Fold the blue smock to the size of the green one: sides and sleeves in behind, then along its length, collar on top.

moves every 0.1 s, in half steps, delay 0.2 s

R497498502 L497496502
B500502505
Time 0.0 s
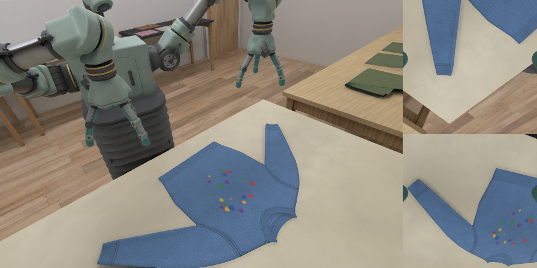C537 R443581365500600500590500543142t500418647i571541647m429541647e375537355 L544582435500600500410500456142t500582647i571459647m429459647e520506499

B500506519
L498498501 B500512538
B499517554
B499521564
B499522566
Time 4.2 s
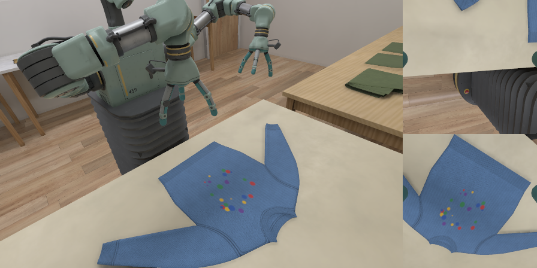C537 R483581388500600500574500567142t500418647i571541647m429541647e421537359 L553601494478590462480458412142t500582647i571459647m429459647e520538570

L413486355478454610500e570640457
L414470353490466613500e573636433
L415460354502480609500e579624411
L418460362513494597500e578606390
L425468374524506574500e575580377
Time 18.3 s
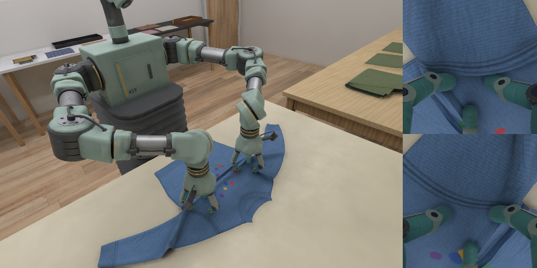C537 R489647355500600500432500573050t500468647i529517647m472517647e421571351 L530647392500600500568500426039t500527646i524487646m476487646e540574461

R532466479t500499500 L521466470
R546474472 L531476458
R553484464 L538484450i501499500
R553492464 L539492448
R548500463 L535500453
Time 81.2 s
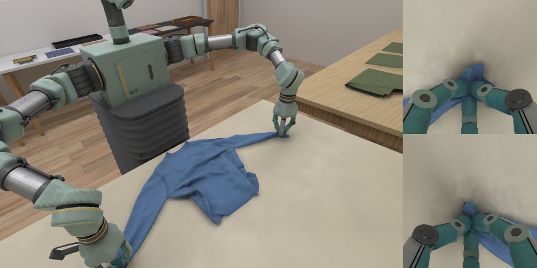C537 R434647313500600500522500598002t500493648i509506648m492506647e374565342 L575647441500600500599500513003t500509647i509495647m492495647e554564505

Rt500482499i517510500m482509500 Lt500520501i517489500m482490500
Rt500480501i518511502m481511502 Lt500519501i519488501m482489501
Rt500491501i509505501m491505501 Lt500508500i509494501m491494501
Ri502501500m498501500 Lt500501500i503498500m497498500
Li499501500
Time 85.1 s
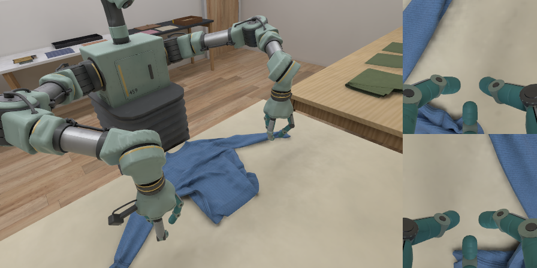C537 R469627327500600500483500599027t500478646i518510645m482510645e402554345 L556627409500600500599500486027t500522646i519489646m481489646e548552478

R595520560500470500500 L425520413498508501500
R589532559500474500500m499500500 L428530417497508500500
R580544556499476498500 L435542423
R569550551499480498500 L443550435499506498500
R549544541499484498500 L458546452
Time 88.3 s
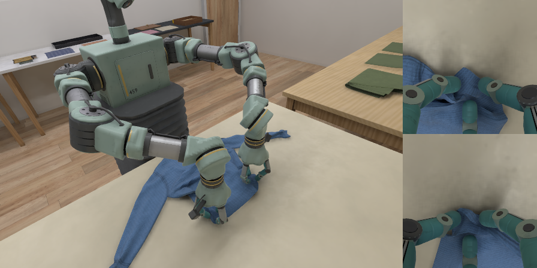C537 R498648346500600500454500589024t500480647i517510647m482510647e431570355 L532648381500600500598500478023t500519647i517490647m483490647e533567448

Rt500506500i495497500m504498500 Lt500495500i495503500m504502500
Rt500506500i495497500m504497500 Lt500495500i495503500m504502500
Rt500506500i495497500m504497500 Lt500495500i495503500m504502500
Rt500506500i494497500m505497500 Lt500494500i495503500m504502500
Rt500507499i494496499m505497500 Lt500494499i495503499m504503500
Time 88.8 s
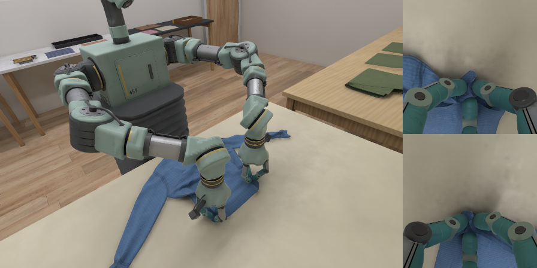C537 R499648346500600500454500589010t500489647i511506647m487508647e431570355 L532648381500600500598500478009t500512647i511494647m488493646e533567448

Rt500508499i493496499m506497500 Lt500493499i494503499m504503500
Rt500503498i498498498m506496499 Lt500498499i499501499m505503500
Rt500506497i495496497m504497498 Lm506504499
Rt500515492i483489490m515491491 Lt500492496i492505495m507505496
Rt500523487i474484481m524485482 Lt500483491i481511488m517510488
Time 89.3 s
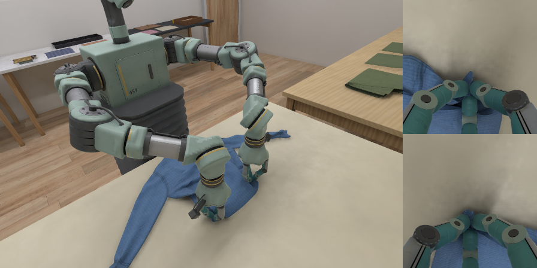C537 R499648346500600500454500589005t500492649i509506649m490506649e431570355 L532648381500600500598500478003t500509648i508495648m491494648e533567448

Rt500528483i468480474m530482476 Lt500476486i472516479m526515479
Lt500474484i470518476m529517476
hold
Lt500475484
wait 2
R497498502 L502494503500502500500
R497494502 L504484502500504500500
R498484501 L507474503500508500500
R498476501500498500500 L510464500500512500500
R500468500 L512462499500518500500
R500466500500496500500 L513464498500520500500
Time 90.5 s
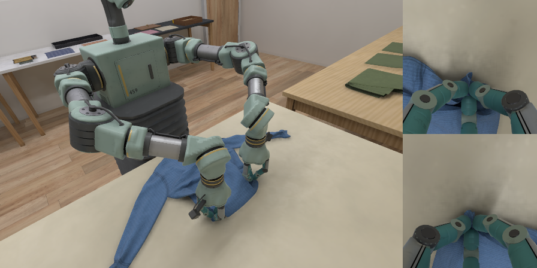C537 R499648346500600500454500589003t500493648i508507649m492507648e431570355 L533647381500600500597500476001t500507647i508494647m492494648e534566449

R503466493500496500500 L516470496500522500500
R503470490500494500500 L518478497500522500500
R503474488 L516484496500518500500
R503480490 L510490497500514500500i470518476
R501486494500498500500 L506494498
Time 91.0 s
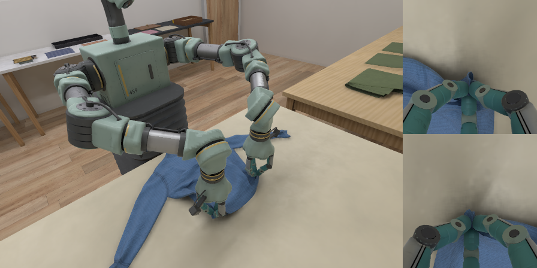C537 R499642345500600500452500588003t500493648i508507649m492507648e431567355 L536641380500600500593500464001t500507647i508494647m492494648e534565449

hold
L500498503499502498500
hold
hold
hold
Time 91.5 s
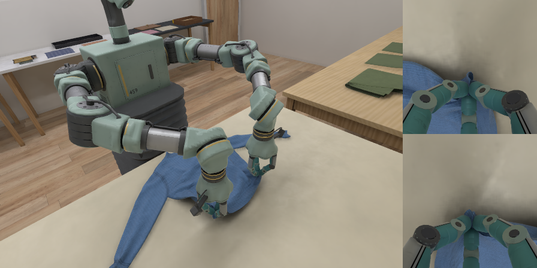C537 R500640343500600500451500587003t500493648i508507649m492507648e431566355 L537640379500600500591500459001t500507647i508494647m492494648e533565449

R500496497 L501494502500502500500
R503492493499498498500 L504492499499506498500
R508488484498496497500 L512488496498510497500
R512484476494492495500 L520486493496516495500
R516486471493492493500 L525486490496520495500
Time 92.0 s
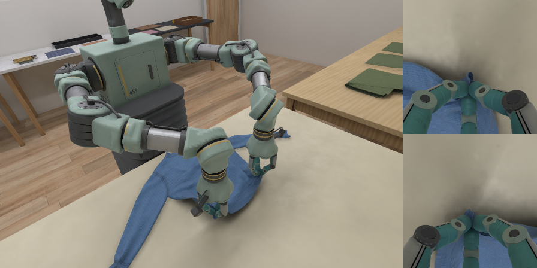C537 R500640343500600500450500587003t500494648i508507649m492507648e431566356 L538640379500600500590500457001t500507647i508495647m492494648e534565449

R516488471491490494500 L529486489495524494500
R516492471493490493500 L529490486495526494500
R514494475491490494500 L529492486494526492500
R512504476493490493500 L529498486494526492500
R510512480494492495500 L529504486494526492500
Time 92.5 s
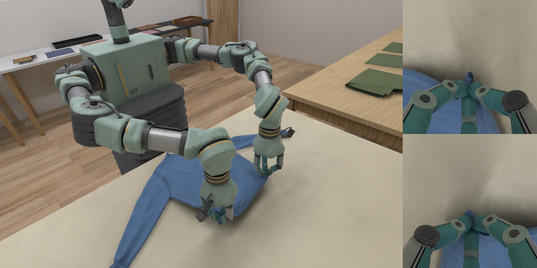C537 R503638337504600496446506584003t500493648i508507648m492507648e433567357 L543638376503600497583495445001t500507647i508495647m492494648e533566448

R510526483494494495500 L527518486494524492500
R508532487495496496500 L525532487495522494500
R504532492495496496500 L520538490496518495500
R502524496 L513532493496514495500
L506518498498508497500
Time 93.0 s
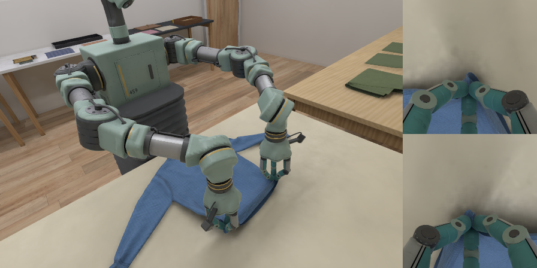C537 R506642333507599492442511581003t500493648i508507648m492507648e434570357 L549641373507599493573490432001t500507647i508495647m492494648e532570447

hold
L500500503
R497498502
hold
hold
hold
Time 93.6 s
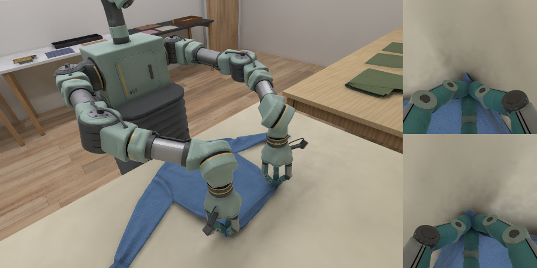C537 R506644332508599491441512580003t500493648i508507648m492507648e434572357 L550645372508599491569488429001t500507647i508495647m492494648e532573446

hold
Le491496491
R497496502
hold
L498496504
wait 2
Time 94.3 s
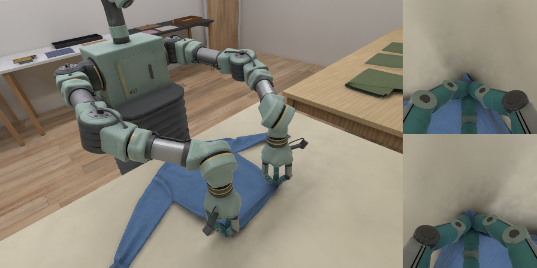C537 R506644332508599491441512580003t500493648i508507648m492507648e434572357 L550645372508599491569488429001t500507647i508495647m492494648e531572446

hold
R492504506501500502500t500523485i472482477m525483479 L498496504498500501500
R489510508502500503500t500506493i488491489m510492490 L498496504494500502500
R488514511505500504500t500487498i508502497m492502498 L496496505487500507500
R490512510505500504500t500480499i515507498m486507499 L497496507481502508500
R493506507t500480500i517509500m484509501 L499498508475502513500
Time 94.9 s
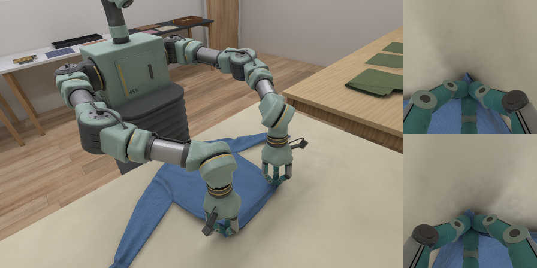C537 R506646333508599492441511580003t500492647i508506647m491506646e434573357 L550644372508599490570487429001t500507647i508495647m492494648e532572447

Rt500488500i512507501m489507501 L499498508469502515500
R496498505t500497500i505503501m496502501 L499498508467502516500
L497496507466502517500
R497492502500498500500t500502499i497498499m503498499e510494507 L497496507466502517500
R497486502501496502500t500506498i492495497m508496497e514494509 L497496507466502517500
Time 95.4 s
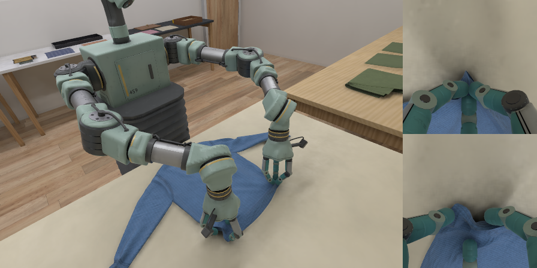C537 R505647334506600494441509580039t500472646i524514646m476514647e434574357 L550645373499596473570481431001t500507647i508495647m492494648e539574457

R497476502501494502500t500507498i491495497m509495497 L497496507466502517500
R496470505500494503500t500505499m506497498 L497496507466502517500
R496462505500494503500t500496502i505503502m495503502 L497496507467502516500
R495454506500494500500 L497496507471502514500
R495448506501494502500 L497498507477502509500
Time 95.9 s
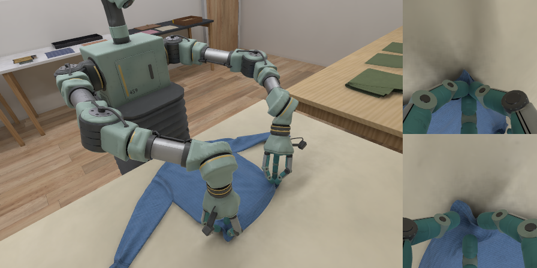C537 R505644334505600494439508579022t500479645i516509644m484509644e435572358 L550644373487587452572475435001t500507647i508495647m492494648e546580469

R495444506501494502500 L498498504483502507500
R496458505
R497474502500496500500
R497488502 L498496501
hold
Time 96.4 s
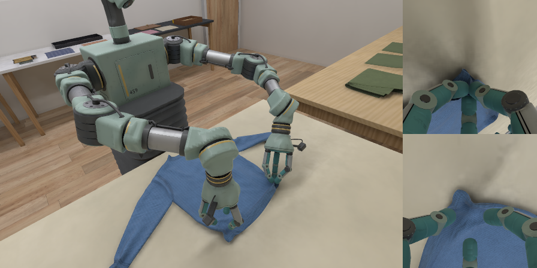C537 R504635335504600495436507576036t500473647i523513646m478513646e434567357 L549644373481579442573471438001t500507647i508495647m492494648e548586477

hold
hold
R493494510
R488492518501496502500
R478486535501492502500
R470478554502488503500
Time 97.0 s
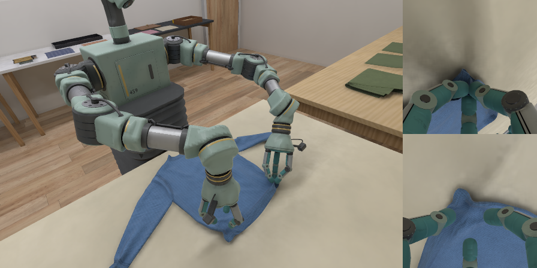C537 R504635335505600495435507576037t500473647i523513646m478513646e434566357 L550644373481579441573471438001t500507647i508495647m492494648e548586477

R459472576504482505500e466464483
R448468596506476505500
R442472608507472507500
R441476614507470507500
R446484617505466506500
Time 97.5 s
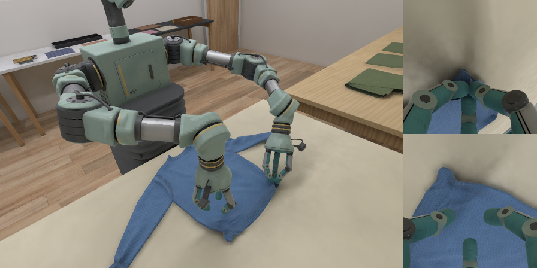C537 R499631345503600497429505570037t500473647i523513646m478513646e427561354 L550644373481579441573471438001t500507647i508495647m492494648e548586477

R454492621502462503500
R465496626501458502500
R477498632501458502500
R490498637501456502500
R501500642501456502500e560494536
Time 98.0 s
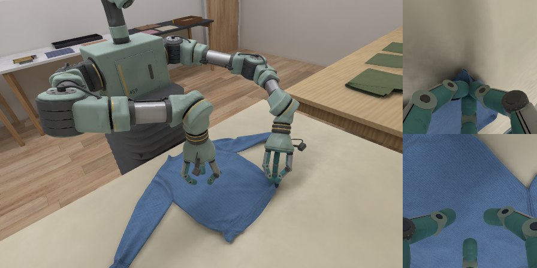C537 R490629368500600499414501552037t500473647i523513646m478513646e422556352 L550644373481579441573471438001t500507647i508495647m492494648e548586477

R509502643501456502500e572496545
R516502642500456500500
R522502637502456499500
R527504631502456499500
R533508624502458499500
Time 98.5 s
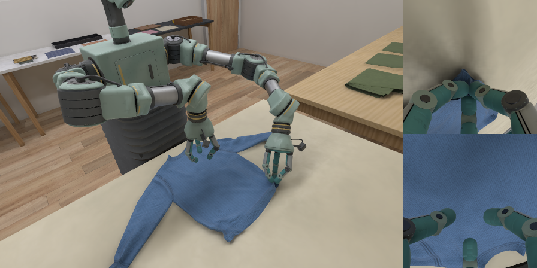C537 R491629395500600499403500525037t500473647i523513646m478513646e433554358 L550644373481579441573471438001t500507647i508495647m492494648e548586477

R535516618500460500500
R543528615500462500500
R549538610500464500500
R550542597502468499500
R547540579502474499500
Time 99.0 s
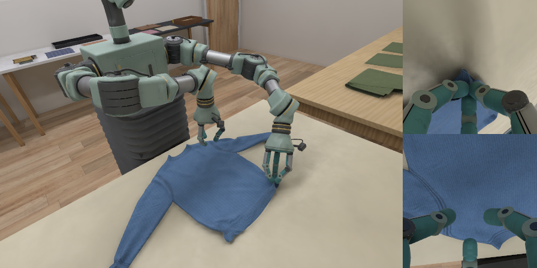C537 R498632418500600499400500497037t500473647i523513646m478513646e449557371 L550644373481579441573471438001t500507647i508495647m492494648e548586477

R536530558502480499500
R524520540500486500500
R512510521
hold
R500500503
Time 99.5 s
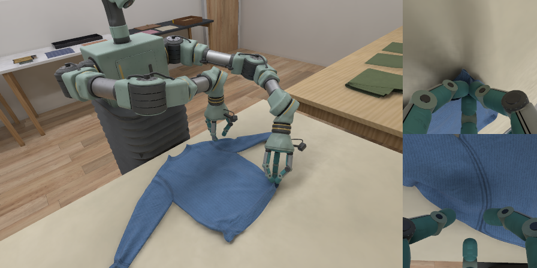C537 R507639433499600500402499480037t500473647i523513646m478513646e459566383 L550644374481579441573471438001t500507647i508495647m492494648e548586477

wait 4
R497498500
hold
hold
R498504497
R496510495
R495520494
R495526494
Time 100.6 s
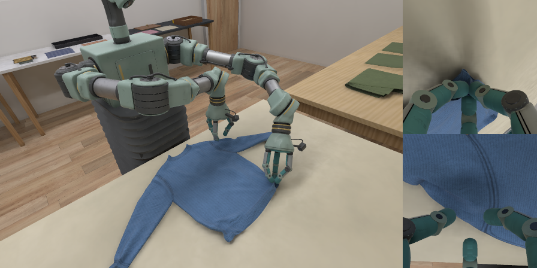C537 R507640434499600500402499478037t500473647i523513646m478513646e460566385 L550644373481579441573471438001t500507647i508495647m492494648e548586477

R495532496
R496532498
R497530500
R497522500
R497514500
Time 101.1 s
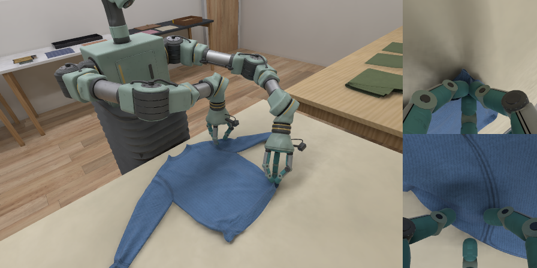C537 R507645433499600500402499479037t500473647i523513646m478513646e460571384 L550644373481579441573471438001t500507647i508495647m492494648e548586477

hold
hold
hold
Rt500505500i496498500m504497500
hold
Rt500505500
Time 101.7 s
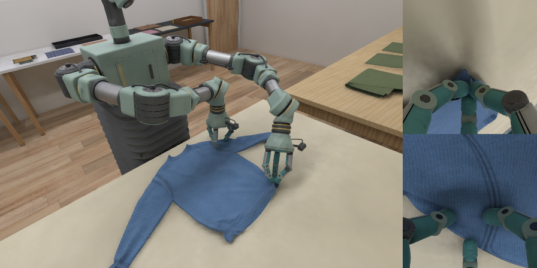C537 R507648433500600500402500478036t500474647i523513646m478513646e460573384 L550644374481579441573471438001t500507647i508495647m492494648e548586477

Rt500505500i496498500m504498500
Rt500505500i496498500m504498500
Rt500505500m504498500
Rt500505500i496498500m504498500
Rt500505500i496498500m504497500
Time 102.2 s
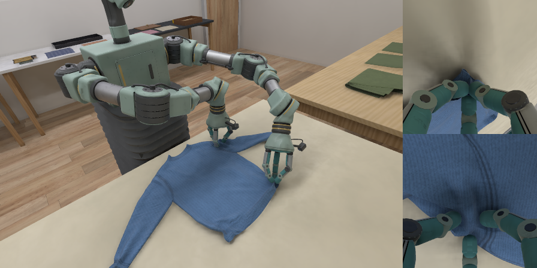C537 R507648433500600500402500478024t500481646i518510646m483510647e460573384 L550644373481579441573471438001t500507647i508495647m492494648e548586477

Rt500504500i496498500m504497500
Rt500504500i496497500m504497500
Rt500504500i496497500m505498500
Rt500505500i496497500m505498500
Rt500505500i495497500m505497500
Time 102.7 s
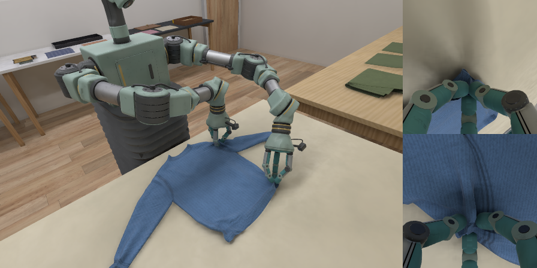C537 R507648433500600500402500479012t500487646i513508647m488507647e460573384 L550644373481579441573471438001t500507647i508495647m492494648e548586477

Rt500505500i495497500m506497500
Ri494496499m504498499
Rt500506497i493495496m508496496
Rt500516491i482489488m519489487
R496504501t500523485i473484479m528484478
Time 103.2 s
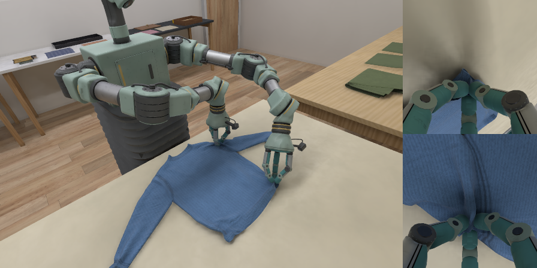C537 R507648433500600500402500479005t500491648i510506648m491505648e460573384 L550644374481579441573471438001t500507647i508495647m492494648e548586477

Rt500525484i471482477m530482475
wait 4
R496500501502500499500 L497496500500500497500
R494496499 L497494500502500496500
R494490499502500496500 L494490499506504491500
R493480497502500496500 L494488499507506485500
R492470496504500495500 L493484497510508480500
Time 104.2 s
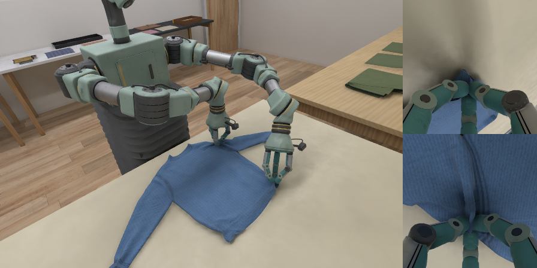C537 R507648433500600500402500478003t500492647i509506647m492506648e460573384 L550644373482579442572471438001t500507647i508495647m492494647e548586477

R491462494505500494500 L493482497513510473500
R488462494507500493500 L492480496515512470500
R487464492509500491500 L491482494517512468500e489462461
R485468489509500491500 L490484493517516468500e487460458
R483470487510500490500 L490484493517518468500
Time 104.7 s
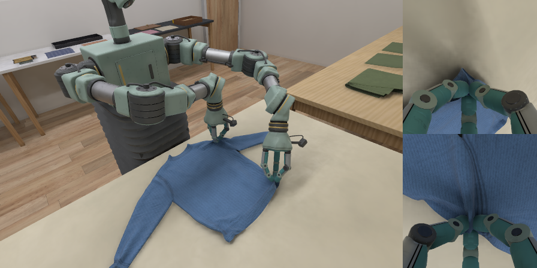C537 R506643432504600503402504478003t500492647i509506647m492506648e458570380 L549642373491585449564465431001t500507647i508495647m492494647e547581474

R481474484510500490500 L489484491517522468500
R478476484510500490500 L487484489518524467500
R477478482511500487500 L486486488518526467500
R476480480511500487500 L483486487518526467500
R474482477511500487500 L483488487518528467500
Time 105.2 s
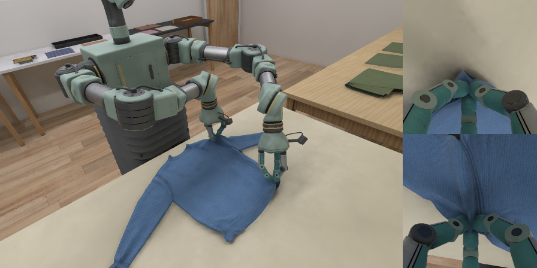C537 R503638430510599510403512479003t500492647i509506647m492506648e452569373 L548639371503591459546462420001t500507647i508495647m492494647e545574466

R471484477512500489500 L481488487518528467500
R471486477512500489500 L481490487518528467500
R471490477512500489500 L481490484518526467500
R471492477511500487500 L482492486519526469500
R472494478511500487500 L481496487522528469500
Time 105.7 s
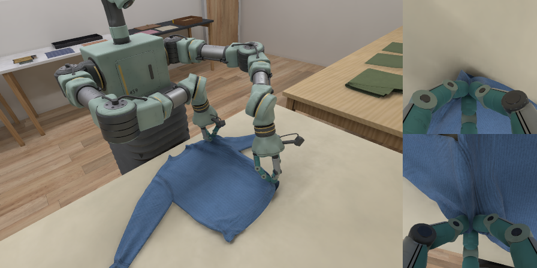C537 R499635426518597517404521480003t500492647i509506647m492506648e443571364 L545638369517593468522465409001t500507647i508495647m492494647e541570458

R471498477511500487500 L481498487522530469500
R471502477512500489500 L481500487525530470500
R472506475512500489500 L479500485525530470500
R472508475511500487500 L479502485525530470500m528517476
R474510477511500487500 L481504487525532470500
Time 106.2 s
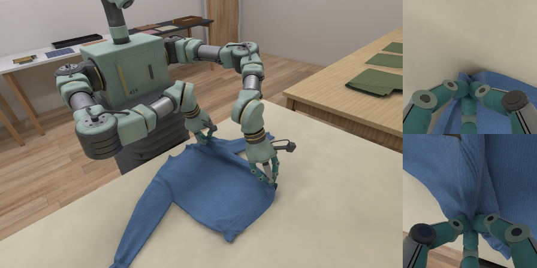C537 R494635421526594524406531482003t500492647i509506647m492506648e433576357 L543638366531592477498476403001t500507647i508495647m492494647e534567450

R475510479509500489500 L481506487525532470500
R477510482510500490500 L485506489525530472500
R479512485510500490500 L485506489523528474500
R481512487510500490500 L486506491522524476500
R483512487507500490500 L487508492520520480500
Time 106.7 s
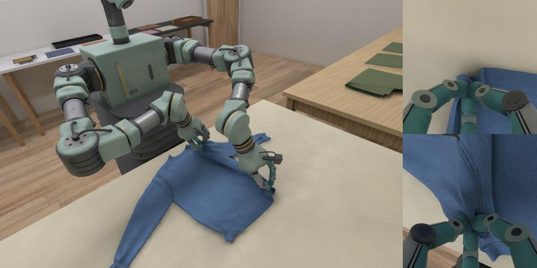C537 R489637417533589530409539484003t500492647i509506647m492506648e421584351 L540639364544588484475495403001t500507647i508495647m492494647e527567441

R485512489509500491500 L488508494519518482500
R487514492507500493500 L488508494520518483500e462514468
R487516492507500493500 L489508495518518484500e465514468
R491516494507500493500 L489508495518518484500e466512470
R491516494507500493500 L492508496517516486500
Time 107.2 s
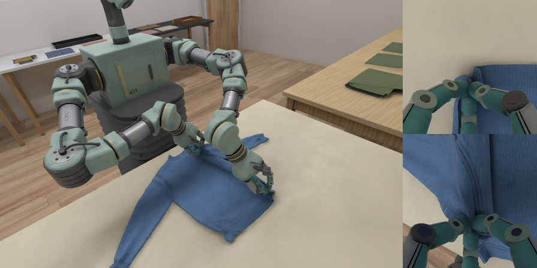C537 R487640415538585535412545487003t500492647i509506647m492506648e412590349 L538641362554583489462512408001t500507647i508495647m492494647e520569435

R493512497505500494500 L493506497513512488500
R496510498504500495500 L494504499510508490500
Ri472483477 L497502502507506493500
hold
R500500503
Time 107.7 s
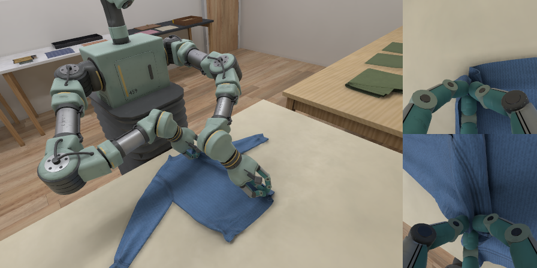C537 R485642413542582538414549489003t500492647i509506647m492506648e406596348 L536643361560580492456525414001t500507647i508495647m493494647e515571431

hold
L500498503
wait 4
R501498504
L502496503
hold
R501498504
hold
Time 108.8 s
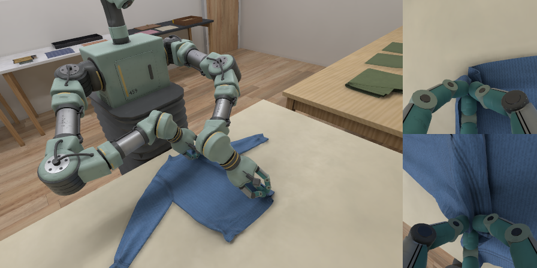C537 R486643414542582539414550489003t500492647i509506647m492506648e405597348 L536643361561579492455526415001t500507647i508495647m493494647e514571430

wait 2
R498498501 L498498501
R497498500502500499500 L496498498
R492500496 L490500493500500497500
R491500494502500496500 L487500489502500496500
R490500493502500496500 L485500486
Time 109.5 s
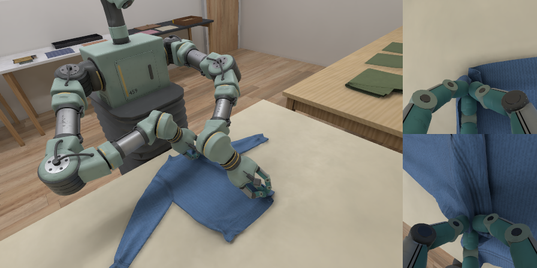C537 R485643414542582539414550489003t500492647i509506647m492506648e405597348 L537643360561579492455526415001t500507647i508495647m493494647e514571430

R490500493502500496500 L485500486502500496500
R489500495503500498500 L487500489502500496500
R492500496 L490500493
R493500497502500499500 L495500496500500497500
L497498500
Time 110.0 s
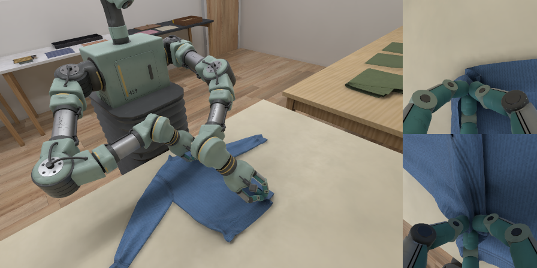C537 R484643412544580540415552490003t500492647i509506647m492506648e401598348 L534644357563577494456529415001t500507647i508495647m493494647e509574427

hold
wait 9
L500496503
L498496501t500483488i477514482m521514482
L497496500t500500495i494503493m504504493
L496496498t500515499i511494499m488495499
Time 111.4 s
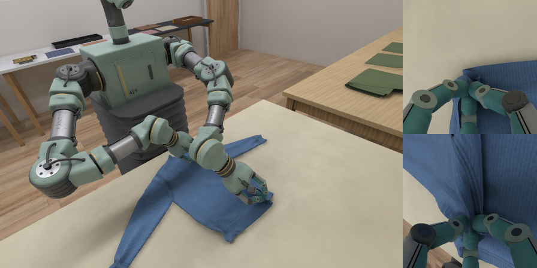C537 R483644411544580541415552490003t500492647i509506647m492506648e400599347 L534644357564577494456529415001t500507647i508495647m492494647e507574426

L494496499t500518500i514491500m485492500
L493494500t500519502i517490502m483490502
L488488501498498501500t500509501i509494501m491494501
L483480500498496504500t500502500i503498500m497498500
L480472500496494505500m501500500
